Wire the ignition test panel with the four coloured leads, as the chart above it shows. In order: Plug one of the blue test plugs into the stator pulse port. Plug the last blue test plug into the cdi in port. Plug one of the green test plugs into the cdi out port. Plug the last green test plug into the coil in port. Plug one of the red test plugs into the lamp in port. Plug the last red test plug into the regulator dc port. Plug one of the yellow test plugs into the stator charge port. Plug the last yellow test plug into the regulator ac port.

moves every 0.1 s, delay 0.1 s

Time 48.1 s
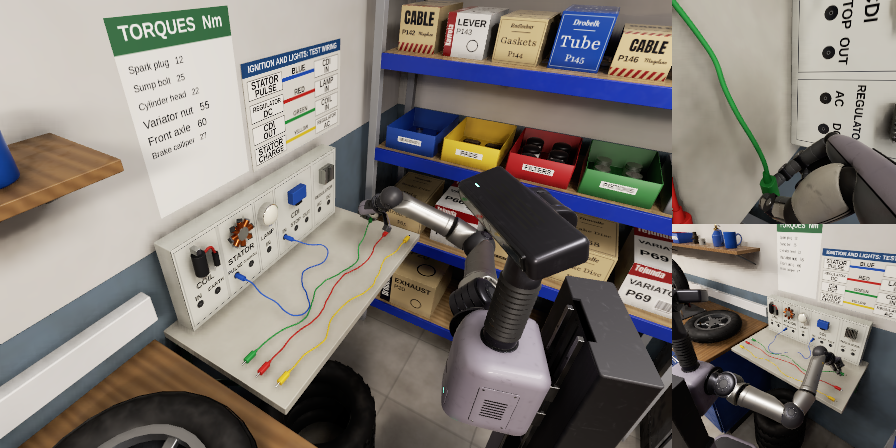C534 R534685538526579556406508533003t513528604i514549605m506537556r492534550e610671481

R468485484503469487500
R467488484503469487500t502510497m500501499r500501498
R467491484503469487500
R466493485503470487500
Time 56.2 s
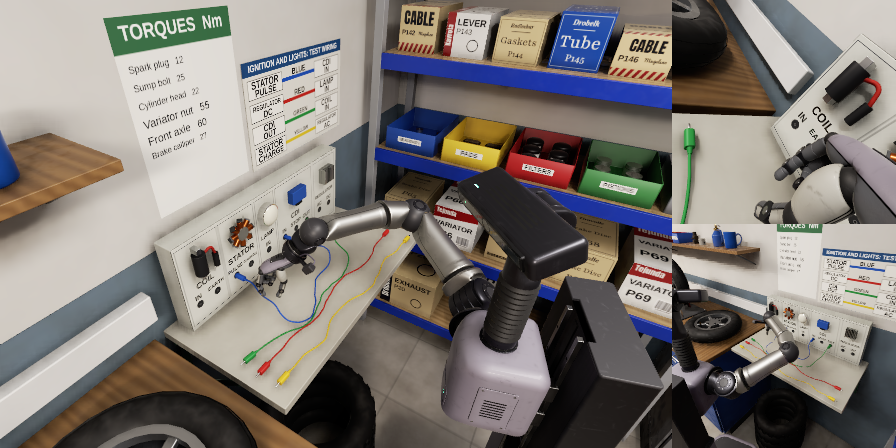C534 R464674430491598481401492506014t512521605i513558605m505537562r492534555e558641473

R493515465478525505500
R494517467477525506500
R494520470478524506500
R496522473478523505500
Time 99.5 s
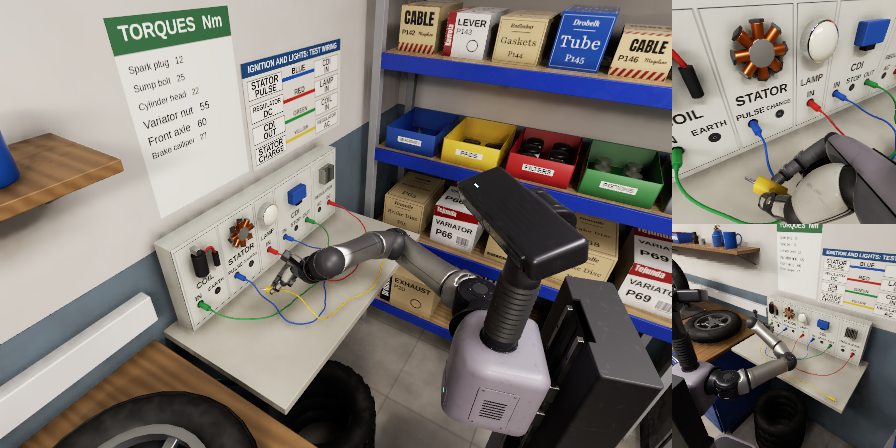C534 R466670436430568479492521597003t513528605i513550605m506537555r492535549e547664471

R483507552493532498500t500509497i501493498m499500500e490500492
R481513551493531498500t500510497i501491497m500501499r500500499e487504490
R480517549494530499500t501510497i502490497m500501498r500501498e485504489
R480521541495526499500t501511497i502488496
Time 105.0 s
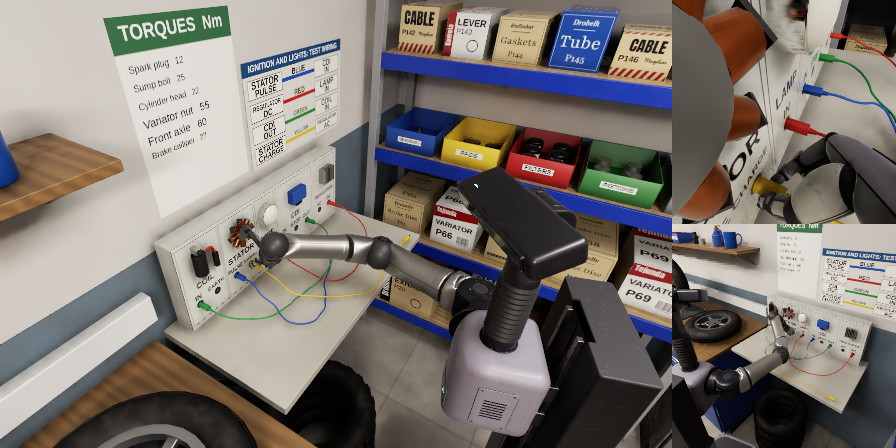C534 R448683470432572513551534579004t514527605i513550606m506538553r492536547e536664461

R508489499500499499500t500495500i500506500m500500501r500499501
R515483501501496497500t499494500i499507500m500500502r500499504e509497509
R522478504503492494500m500499503r500498505e514490514
R530477509506487489500t499498500m500499507r500498505e523483520
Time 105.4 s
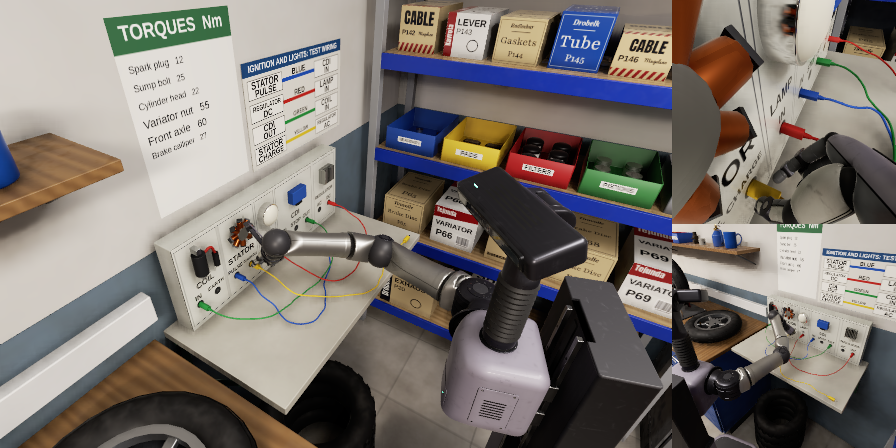C534 R450680470433573512550533580012t514522605i513556606m506538554r492536548e537663463

R537477512508483485500r500499504e529475523
R542481515509479481500m499501503r500500503e534474524
R544483517509477480500m499500502e537476523
R544487518510477479500r500500501e539480521
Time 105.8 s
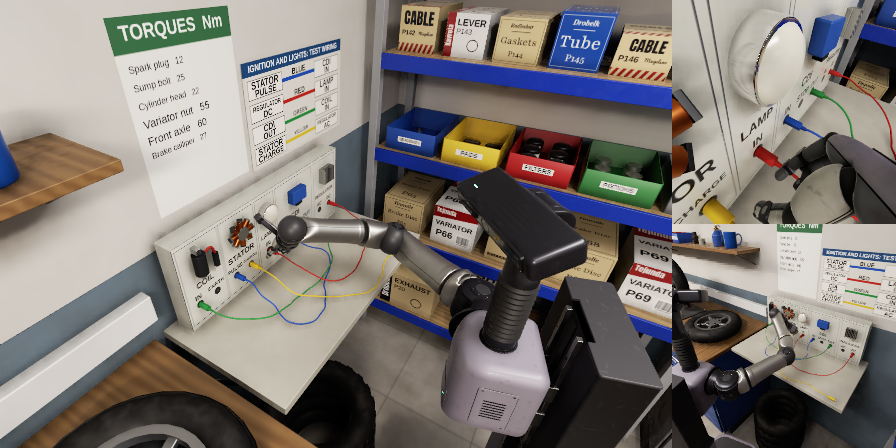C534 R462673474443582507538519590015t513520605i512558606m505537560r492534554e546656470

R544489518510477479500
R544491519510477479500m500500501
R545492519509477479500
R545493520509477479500
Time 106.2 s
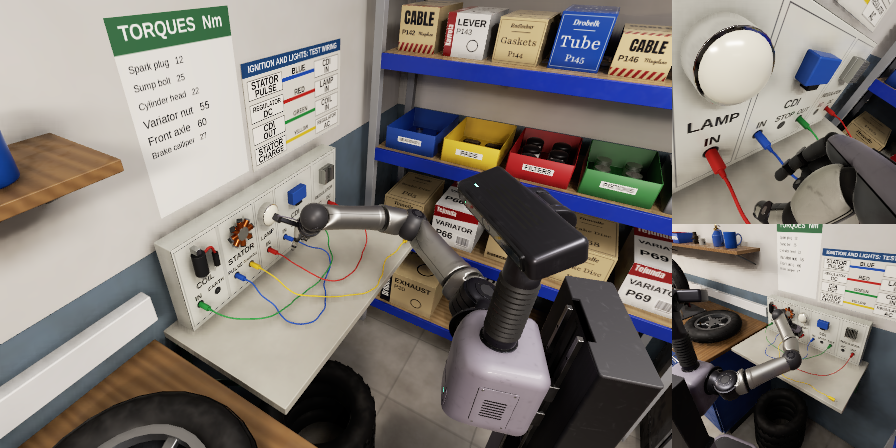C534 R478670481463593504514501599015t513520605i512559606m505537562r492534555e560651477

R545494520509477479500
R545496520510476480500
R546498521510477480500
R547499521510477480500
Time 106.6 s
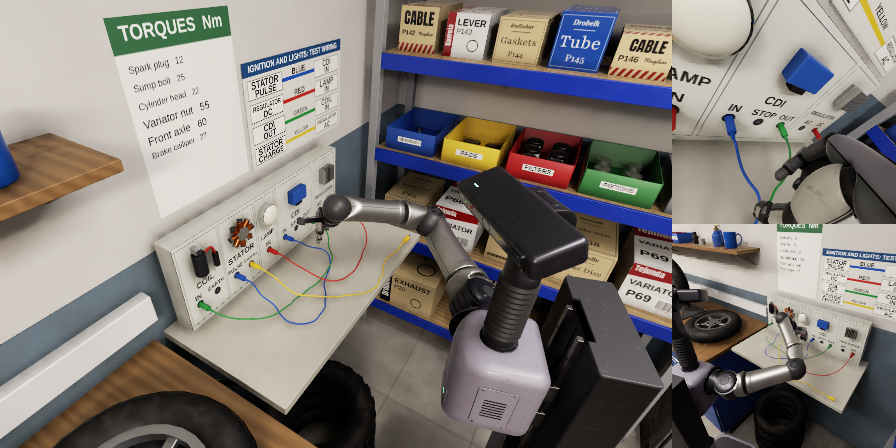C534 R494668488486599508485490598015t513520605i512559606m505537562r492534555e574651482

R547500521509477479500
R548501521509477479500
R548502522509477480500
R550504523510478480500
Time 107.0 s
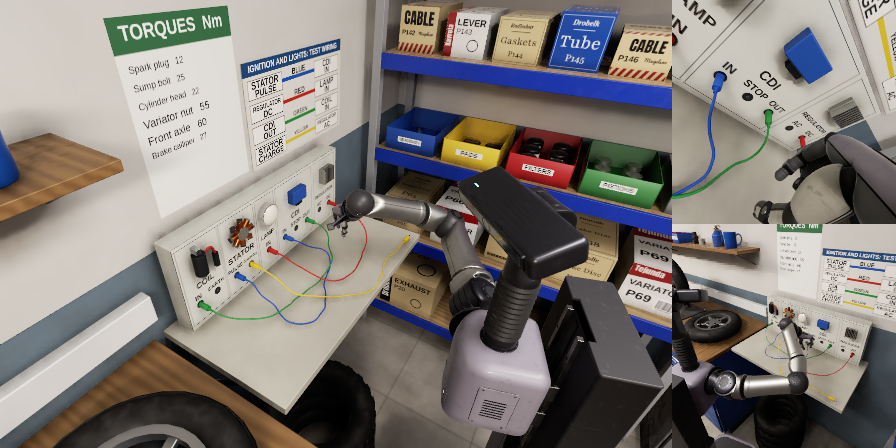C534 R511668496506598518455486588015t513520605i512559606m505537562r492534555e588656484

R551506523510478480500
R553507524510478481500
R554509525509479481500e548525488
R556512526508481482500e552523482
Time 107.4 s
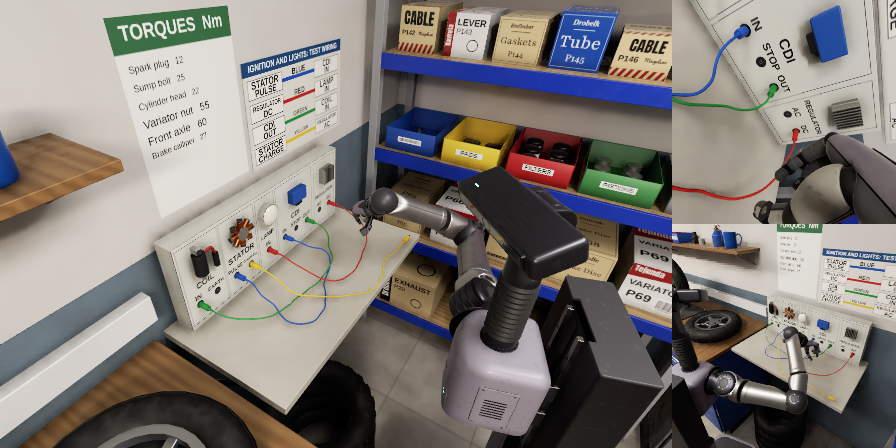C534 R530670505521592533431490571015t513520605i512559606m505537562r492534555e604664483

R558515527507483484500e552524477
R560519528505489490500
R558525528
R549529524
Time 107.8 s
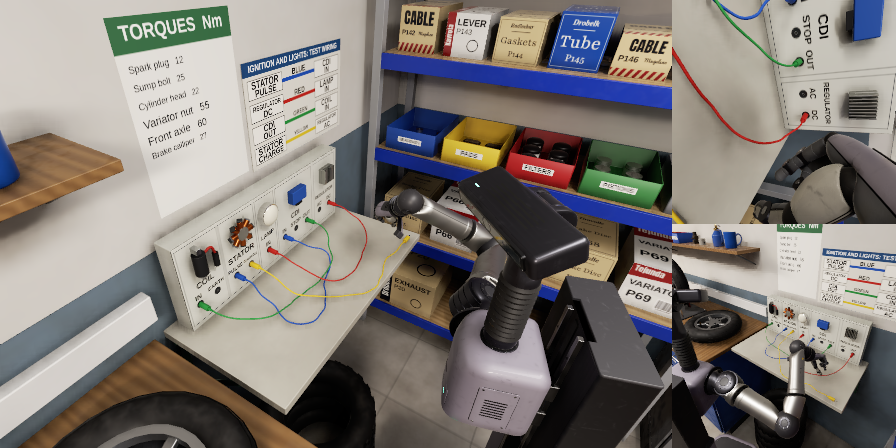C534 R550675515529584546416499555015t513520605i512559606m505537562r492534555e622673476

R536530518500500499500
R521526510
R510520505
R503512501
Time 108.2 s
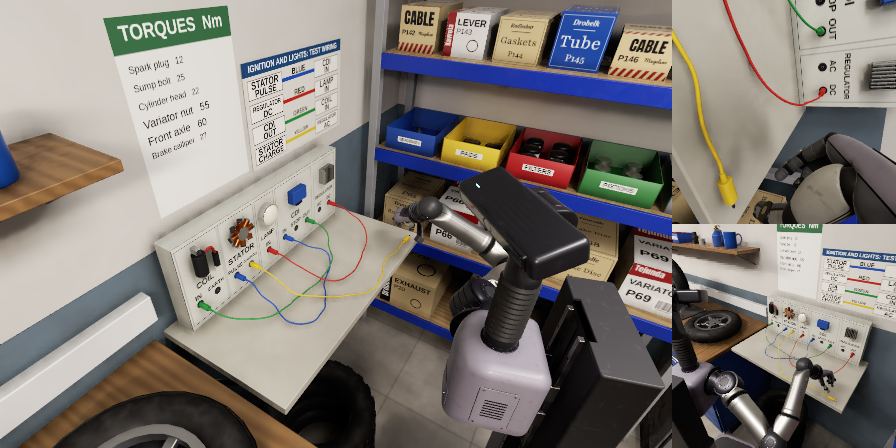C534 R564685523530583547416500554015t513520605i512559606m505537562r492534555e633680466

hold
hold
hold
hold
hold
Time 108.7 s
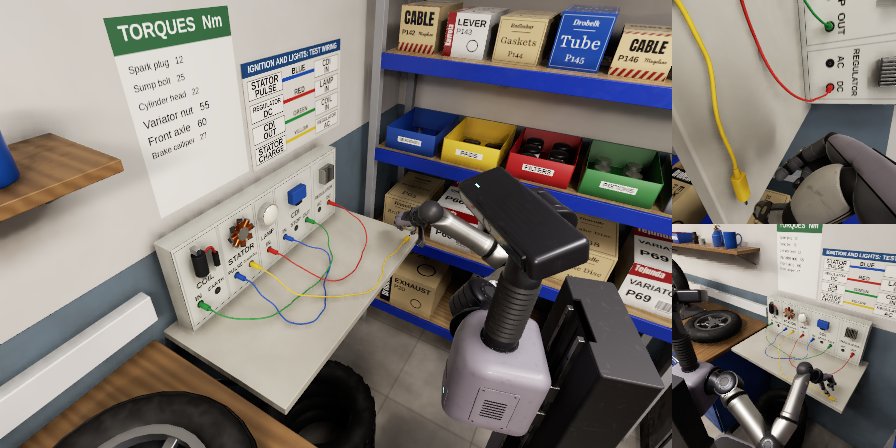C534 R565688523530583547416500554015t513520605i512559606m505537562r492534555e635681465

R498499500
hold
R498500500
hold
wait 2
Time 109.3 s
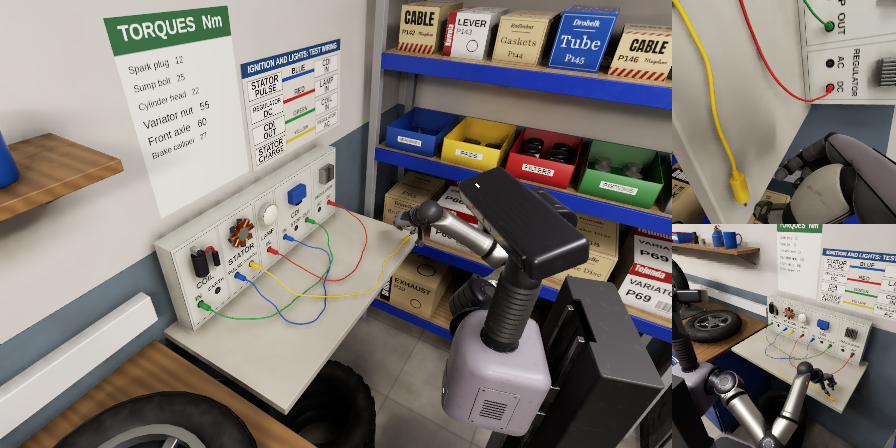C534 R565688523530583547416500554015t513520605i512559606m505537562r492534555e634680465

R500503500
R501508502
R501515503
R501519503500501500500
R501520501
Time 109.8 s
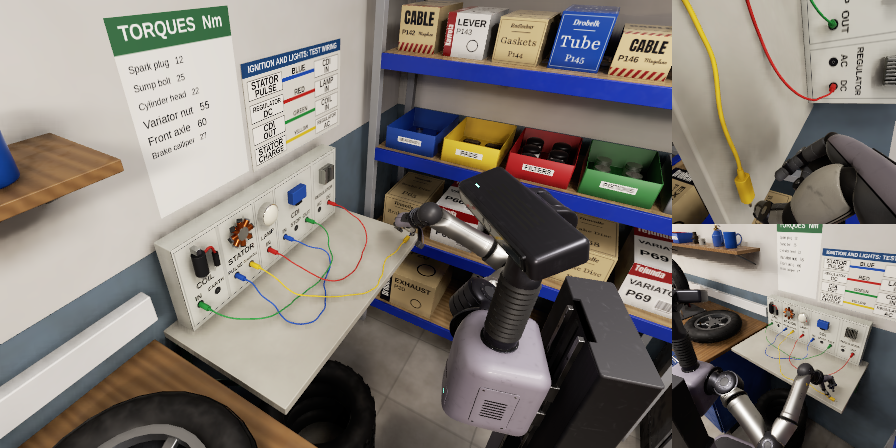C534 R565691524530583547416500554015t513520605i512559606m505537562r492534555e635681464

R500517500
R500512500
R499507500t499505500i500494500
R500503500t499506500i500493500
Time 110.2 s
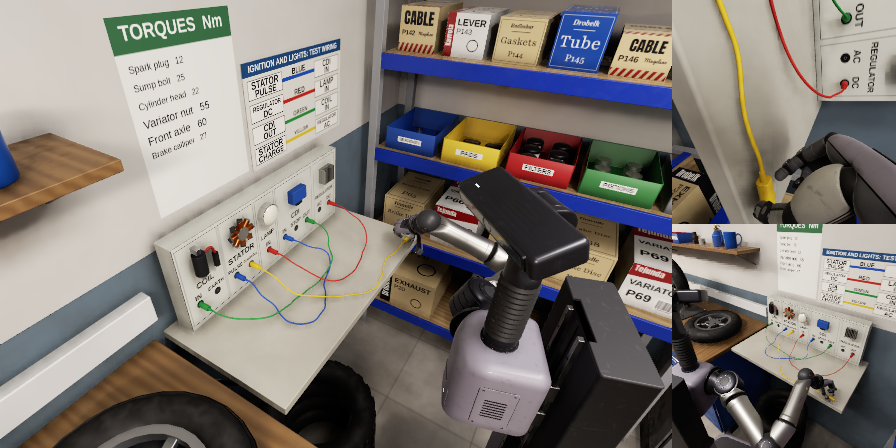C534 R566697525531583547416500555015t513520605i512559606m505537562r492534555e636682463

Rt500506500i501493500
R500500500t500505500i501493500
Rt500505500i501493500
Rt500502499i500496499
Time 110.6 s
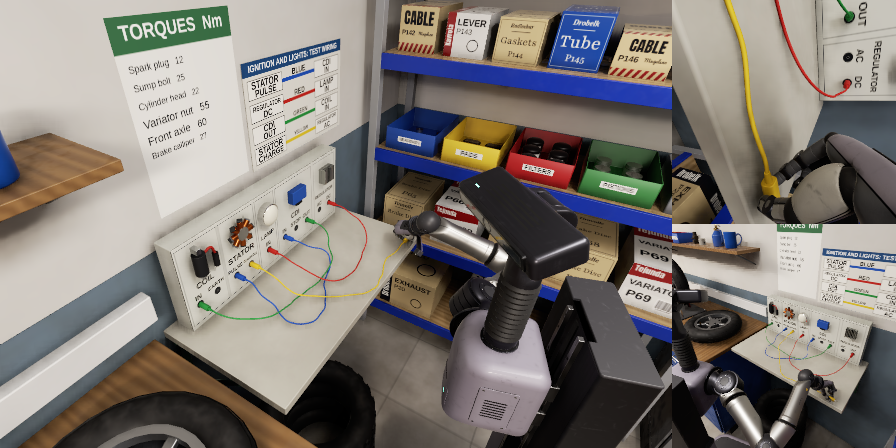C534 R566698525530583547416500555005t513526605i513551606m505537562r492534555e637682462

R500499500t501505498i501494497
Rt501510497i501490496m500500497r500500498
Rt501513496i502488496
Ri502489496r500500497
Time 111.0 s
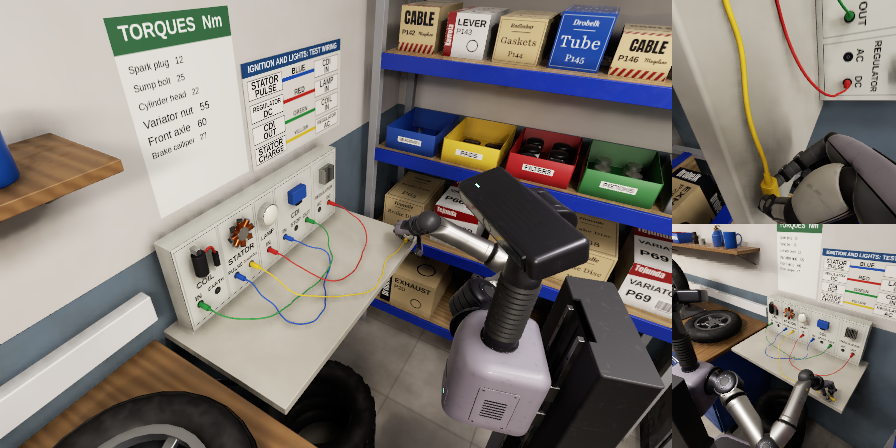C534 R566698525530583547416500555003t513527605i513549605m505537562r492534555e637682462

R499498499t501507498i501494498m500500497
R499492499t501505498i501495498r500500498
R497483500501499500500m500500497r500500498
R491469501501495497500r500501498
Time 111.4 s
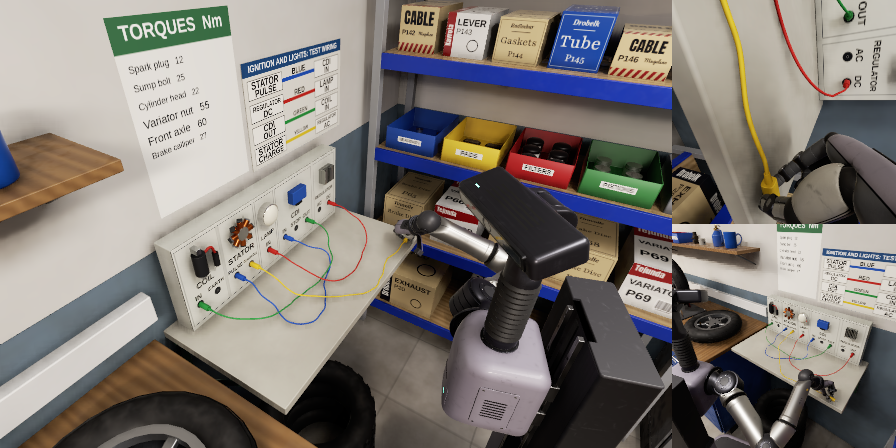C534 R566697525531583547416500555003t512527604i513549606m505537558r492534552e637682462

R484458501501491494500t501506499
R475454502502484489500
R468457503503478486500
R463465505504474484500t501507498
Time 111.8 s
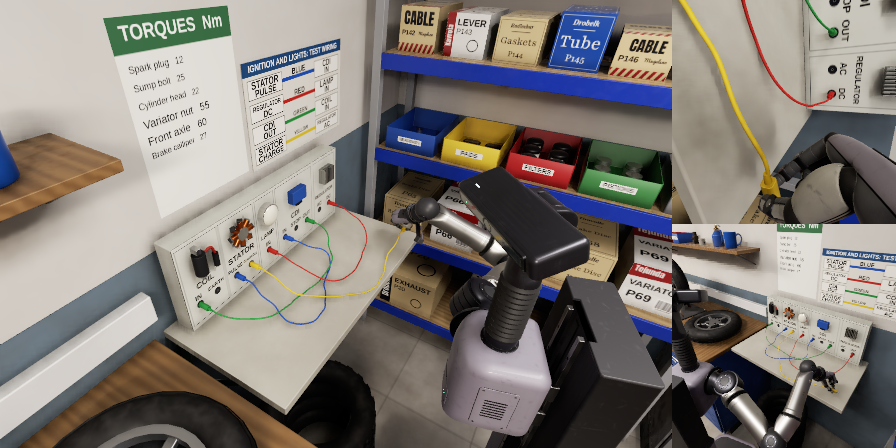C534 R562685526531581551412505547004t513527604i514549605m505537556r492535550e632677468

R461473505505473483500t501508498i501493498
R460480506505473482500t501509498i501492498m500500499r500501499
R460484506505472482500t501510497i501491497m500500498r500501498
R459488507504472482500t501511497i501489496
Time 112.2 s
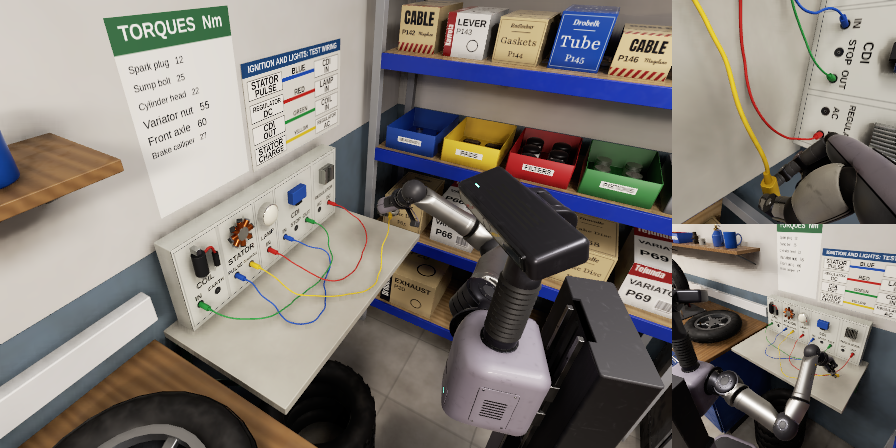C534 R549674529528572564404522518003t513527604i513549606m505537556r492535549e620670477

R459491507504472483500t501512496i502488495m500501498
R458494507504472483500i502488496
R458497507504472483500i502489496r499500499
R458499508505472483500
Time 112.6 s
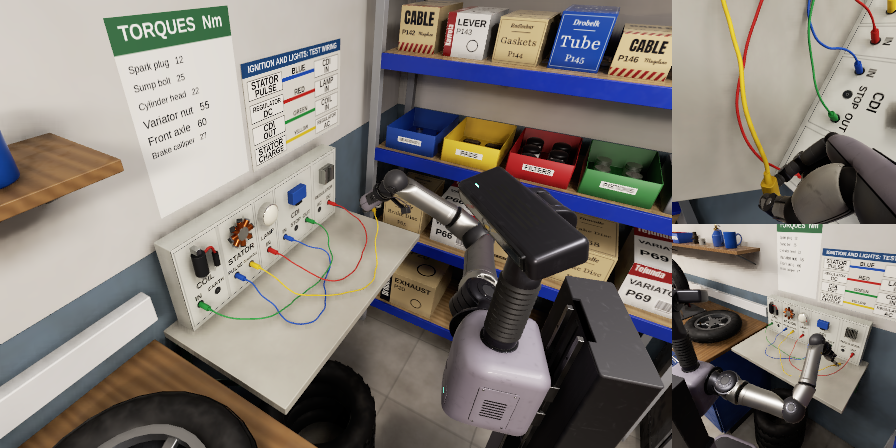C534 R534671532519564575410542487003t513528604i513549605m505538554r492536548e608665482

R458502509505472483500
R458506509505472482500
R458509510505473482500
R458513510504473483500
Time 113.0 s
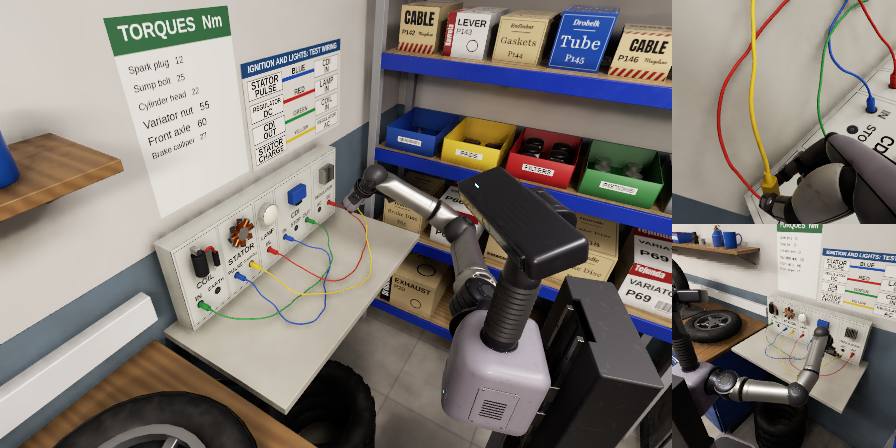C534 R519671535505557582430560462003t513528604i513549606m505538553r491536547e594660484

R459516511504474484500
R464519511503478487500
R470521510503483490500
R479518508502490494500
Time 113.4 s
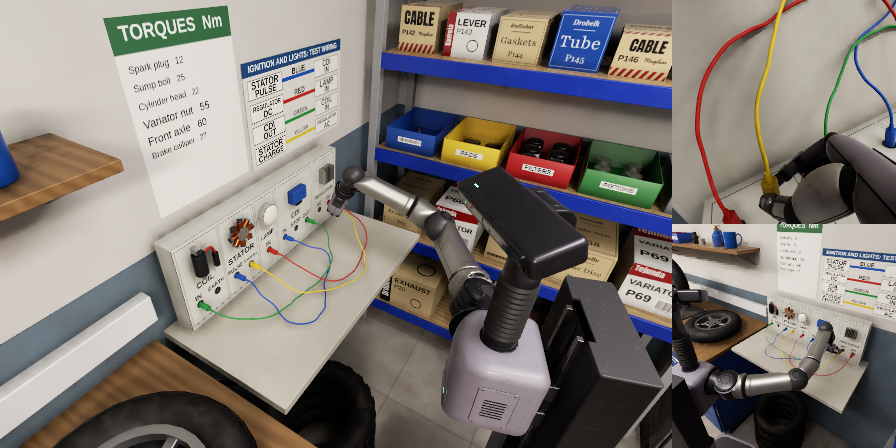C534 R504677540490554584457574447003t513528604i513549606m505538553r491536547e578656484

R487514505
R494507502t501507498i501491497m500500499
R498503500t501504499i501494498m500499500r500500501
Rt501505499m500499502
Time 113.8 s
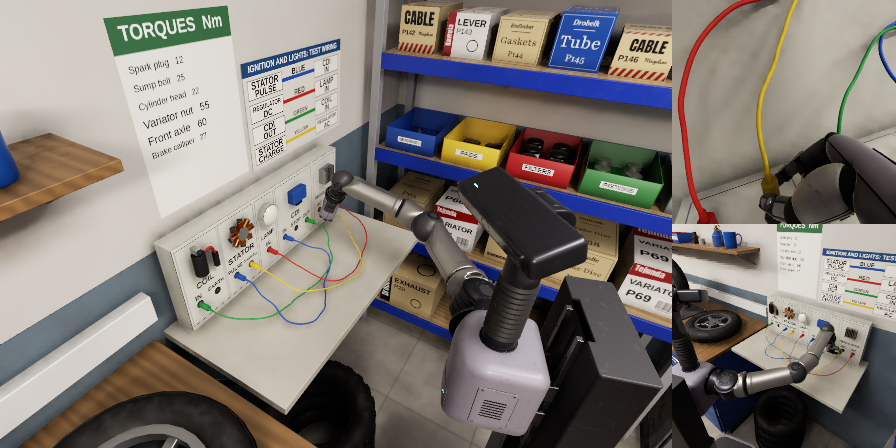C534 R498682542486553583466577445003t513528604i513549606m505538553r491536547e571656482

Rr501499502
Ri500495498m500500502
hold
hold
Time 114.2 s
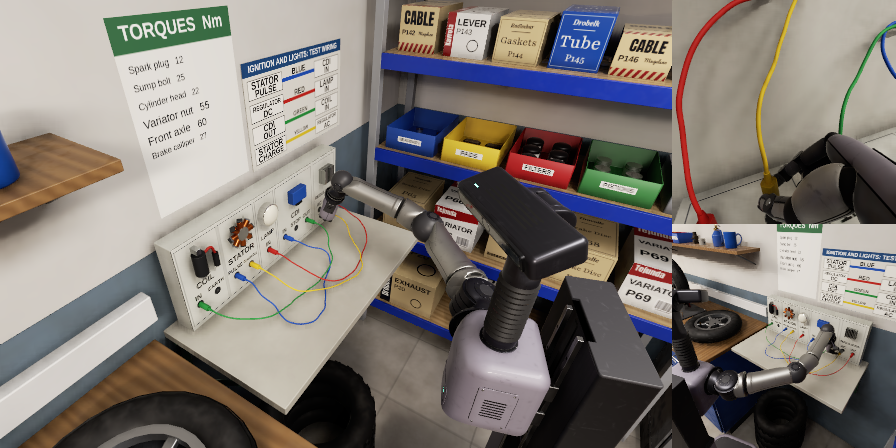C534 R498683542486553583466576445004t513527605i513549605m505537555r492535549e571656482

hold
R502498498
hold
hold
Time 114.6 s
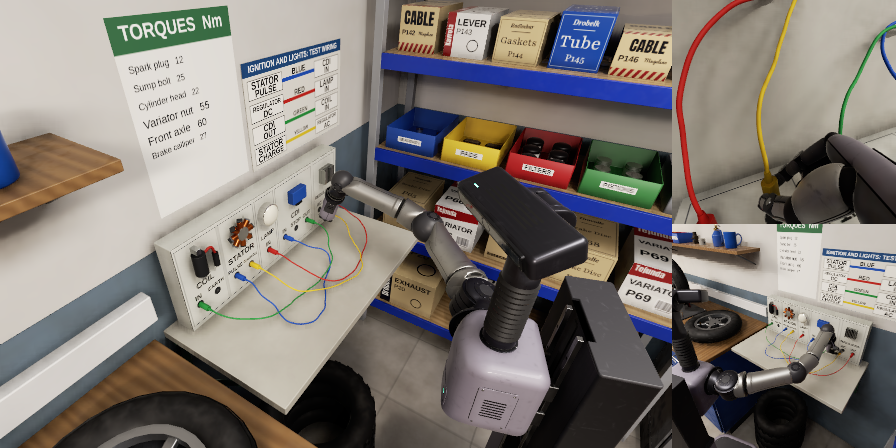C534 R498683542485553583466576445004t513527605i513549605m505537555r492535549e571656482

hold
R500499499
hold
R499499500500500499500
R498500502499502497500
R496500503498502497500
